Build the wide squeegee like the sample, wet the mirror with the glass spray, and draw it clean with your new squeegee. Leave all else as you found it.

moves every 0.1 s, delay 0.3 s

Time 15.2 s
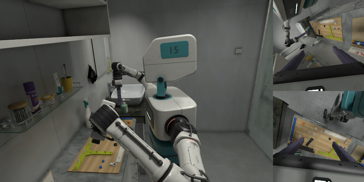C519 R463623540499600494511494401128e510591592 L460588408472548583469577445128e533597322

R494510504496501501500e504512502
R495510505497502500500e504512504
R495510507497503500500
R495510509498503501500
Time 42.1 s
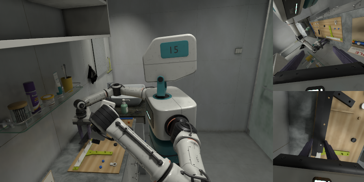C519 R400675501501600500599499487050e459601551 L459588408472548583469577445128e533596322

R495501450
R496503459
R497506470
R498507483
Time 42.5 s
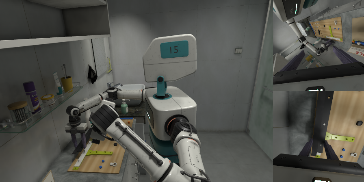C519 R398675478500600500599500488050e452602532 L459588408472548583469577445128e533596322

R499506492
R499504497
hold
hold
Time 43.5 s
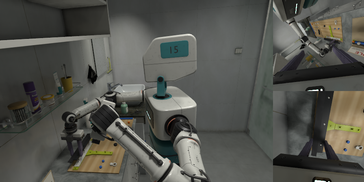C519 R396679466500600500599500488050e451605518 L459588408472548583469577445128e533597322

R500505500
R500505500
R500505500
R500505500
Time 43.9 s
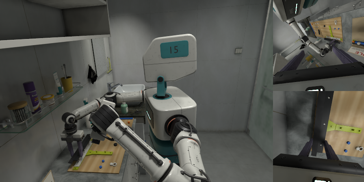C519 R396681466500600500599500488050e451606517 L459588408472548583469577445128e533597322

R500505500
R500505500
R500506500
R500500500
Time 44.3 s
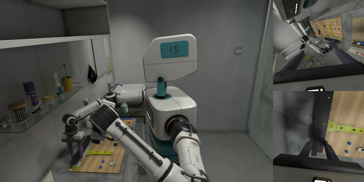C519 R396683466500600500599500488050e451607517 L459588408472548583469577445128e533597322

hold
hold
hold
hold
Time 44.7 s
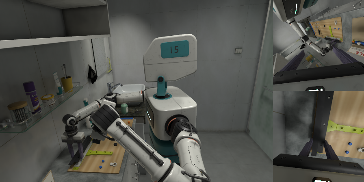C519 R396683466500600500599500488050e451607517 L460588408472548583469577445128e534596322

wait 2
R500501500
R500503500
R500505500
R500508500
R500510500
R499501500
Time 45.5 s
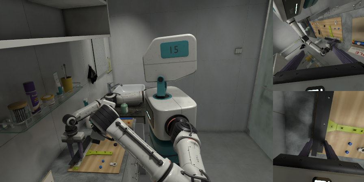C519 R396683466500600500599500488050e451607517 L460588408472548583469577445128e533596322

R500501500
hold
hold
hold
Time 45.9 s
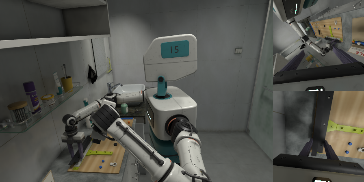C519 R396683466500600500599500488050e451607517 L460588408472548583469577445128e534597322

hold
R500499500
R500497500
R500492500
R500488500
R500490500
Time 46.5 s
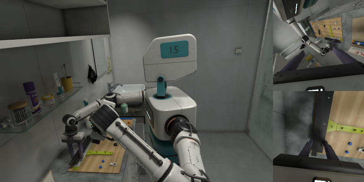C519 R396683466500600500599500488050e451607517 L459588408472548583469577445128e533597322

R500494500
hold
hold
hold
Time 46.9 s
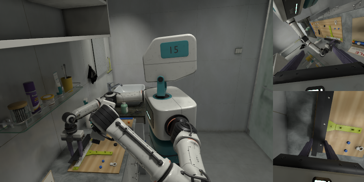C519 R396680466500600500599500488050e451605518 L459588408472548583469577445128e533596322

R500501500
R500502500
R500504500
R500505500
R500506500
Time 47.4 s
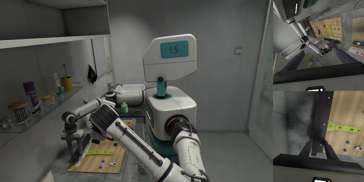C519 R396679466500600500599500488050e451605518 L459588408472548583469577445128e533596322

R500505500
R500505500
R500505500
R500506500
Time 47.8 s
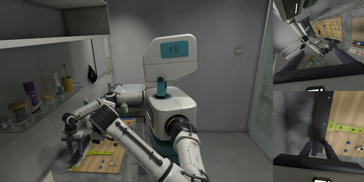C519 R396681466500600500599500488050e451606517 L459588408472548583469577445128e533596322

R500506500
R500500500
hold
hold
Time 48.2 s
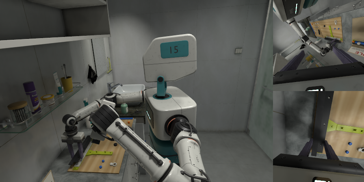C519 R396683466500600500599500488050e451607517 L459588408472548583469577445128e533596322

hold
hold
hold
hold
R500501500
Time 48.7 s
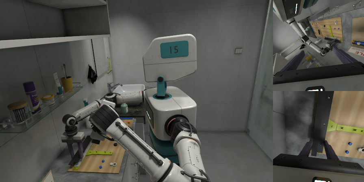C519 R396683466500600500599500488050e451607517 L459588408472548583469577445128e533597322

R500503500
R500505500
R500507500
R500510500
R499501500
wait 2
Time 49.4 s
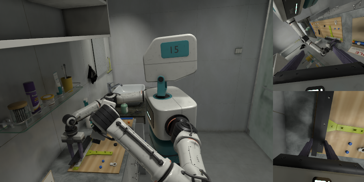C519 R396683466500600500599500488050e451607517 L460588408472548583469577445128e533596322

hold
hold
hold
hold
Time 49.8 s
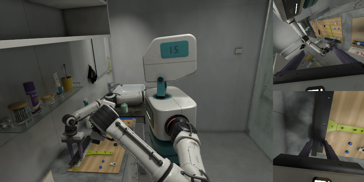C519 R396683466500600500599500488050e451607517 L460588408472548583469577445128e533597322

R501501500
R501503500
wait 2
R500504500
hold
R501504500
R500504500
R499504500
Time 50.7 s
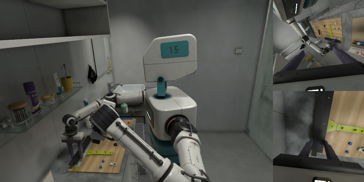C519 R396683466500600500599500488050e451607517 L460588408472548583469577445128e533596322

R500504501
hold
R501504501
hold
R502504500
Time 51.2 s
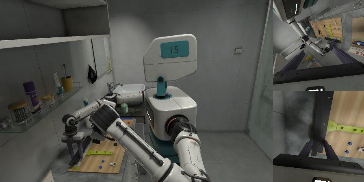C519 R396683466500600500599500488050e451607517 L460588408472548583469577445128e533597322

hold
R501504500
R500504499
R499504498
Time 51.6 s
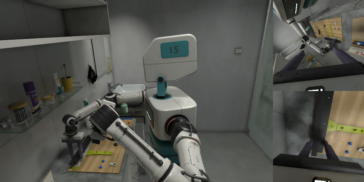C519 R396683466500600500599500488050e451607517 L460588408472548583469577445128e533597322

R498504499
hold
R498504500
R497503501
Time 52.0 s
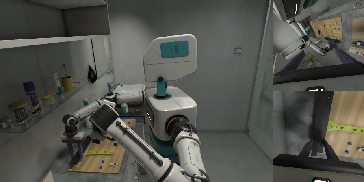C519 R396683466500600500599500488050e451607516 L460588408472548583469577445128e533597322

R498504502
R499504503
R499504504
R500504505
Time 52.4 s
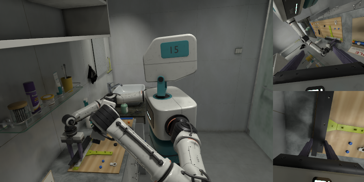C519 R396683466501600500599499488050e451608516 L460588408472548583469577445128e533597322

R501504504
R502504503
R502504502
R503504500
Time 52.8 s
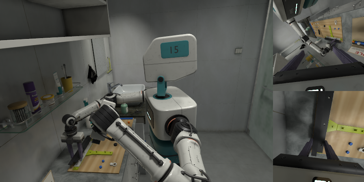C519 R396683467500600500599500488050e451607517 L460588408472548583469577445128e533596322

hold
R502504499
R502504498
R503504497
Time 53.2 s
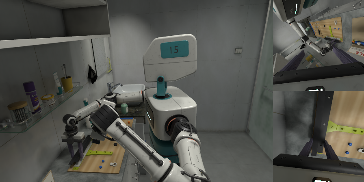C519 R396683467500600500599500488050e451607518 L460588408472548583469577445128e533597322

R502504497501500500500
R500504497
hold
R499504499
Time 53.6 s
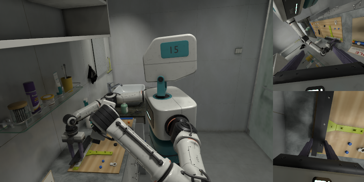C519 R397683466500600500599500488050e451607518 L460588408472548583469577445128e533597322

R498504499
R498504498
R499502500
R500500501
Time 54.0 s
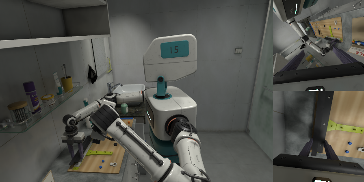C519 R397683466500600500599500488050e451607517 L460588408472548583469577445128e533596322

R500501502
R500504501
R500505500
R500504500
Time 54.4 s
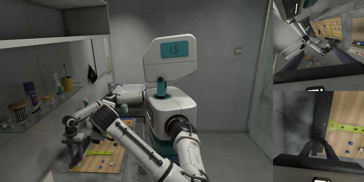C519 R396684465500600500599500488050e451608516 L459588408472548583469577445128e533597322

R500503500
R500504500
R500504500
R500504500
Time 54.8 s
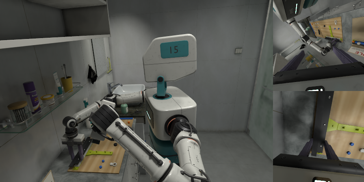C519 R396686466500600500599500488050e451609516 L459588408472548583469577445128e533596322

R500504500
R500505500
R500505500
R500506500
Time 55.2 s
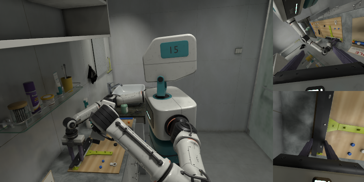C519 R396688466500600500599500488050e451610516 L459588408472548583469577445128e533596322

hold
R500506500499500500500
hold
R500505500500500499500
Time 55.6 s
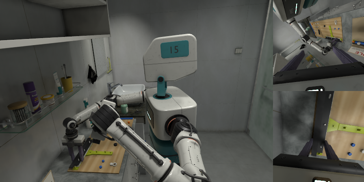C519 R396688466500600500599500488050e451610515 L460588408472548583469577445128e533596322

hold
R499500500
hold
hold
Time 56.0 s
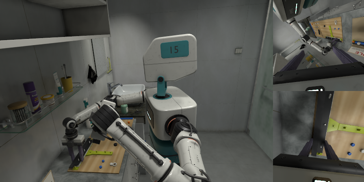C519 R396689466502600499599498488050e451610515 L460588408472548583469577445128e534597322

hold
hold
R500501500500500500510
R500501500500500500509
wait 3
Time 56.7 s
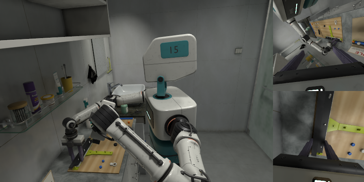C519 R396688465502600499599498488050e451610515 L460588408472548583469577445128e533596322

hold
hold
R500498500
R500497500
R500493500
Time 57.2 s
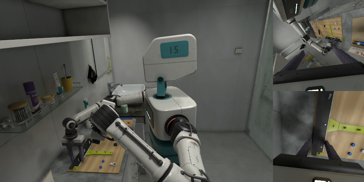C519 R396689466502600499599498488059e451610515 L459588408472548583469577445128e533597322

R500488500
R501482501
R502478503500499500476
R504478511500496500500
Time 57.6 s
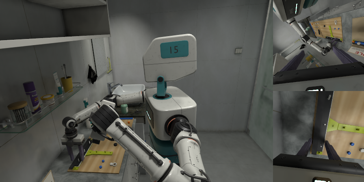C519 R396686465501600499599498488059e451610515 L459588408472548583469577445128e533597322

R508482519500493500500
R513487531500490500500
R518492540500486500500
R521496547500484500500
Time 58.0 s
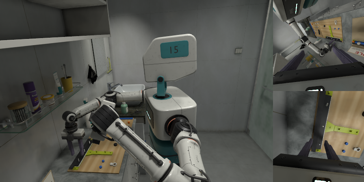C519 R397679467501600499600499491053e451605519 L459588408472548583469577445128e533597322

R523498549500484499500
R523498550500483499500
R522497550500483499500
R522497551500483499500
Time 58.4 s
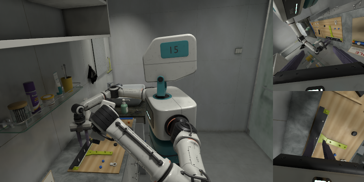C519 R405674484500600499600500510035e454602540 L459588408472548583469577445128e533597322

R523498551500483499500
R523498550500483499500
R522498549501483500500
R522498550501483500500
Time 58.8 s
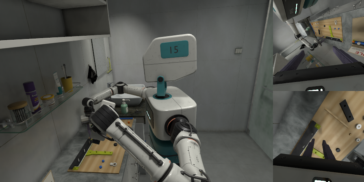C519 R415673505500600499594500535035e465602562 L459588408472548583469577445128e533597322

R523498550500483499500
R523497550500483499500
R522497549500483500500
R522497549501483500500
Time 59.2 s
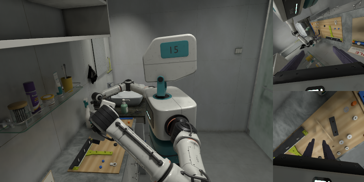C519 R425672527500600500582500558035e480602578 L459588408472548583469577445128e533597322

R522498550501483499500
R522498550500483499500
R522498550500483500500
R523498550501482500500
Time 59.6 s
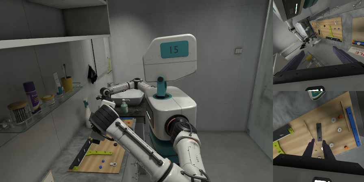C519 R436671551500600500562500579035e499604589 L459588408472548583469577445128e533597322

R523498550501482500500
R522498549500483500500e534505503
R521498548500484500500e530507501
R519502543501485500500e524505500
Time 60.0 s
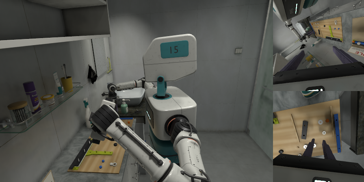C519 R447670573500600500539500592035e517605595 L460588408472548583469577445128e533597322

R516506537501487500500e518502500
R511513526500491500500e512503499
R507519516500494500500e507502500
R503520507501497500500
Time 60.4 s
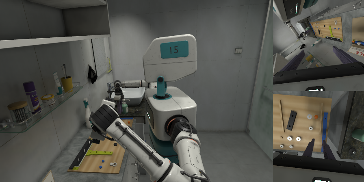C519 R456670593499600499517501599035e530607595 L460587408472548583469577445128e533597322

R502518502
R499511500
R499506500
R500503500
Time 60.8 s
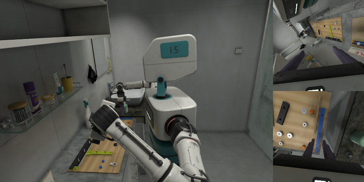C519 R459677599500600499509501600035e534608595 L459588408472548583469577445128e533597322

hold
hold
R500503500
R500508500
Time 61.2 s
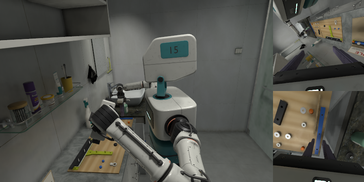C519 R459680599500600500510500600035e534607595 L459588408472548583469577445128e533597322

R500515500500499500500
R499518499
R499516499
R500512500
R500508500
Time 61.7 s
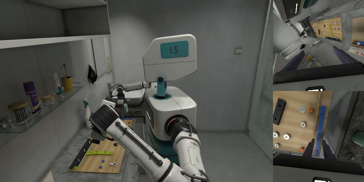C519 R459684599500600500509500600035e533607595 L459588408472548583469577445128e533597322

R500505500
hold
R500500500500500500479
hold
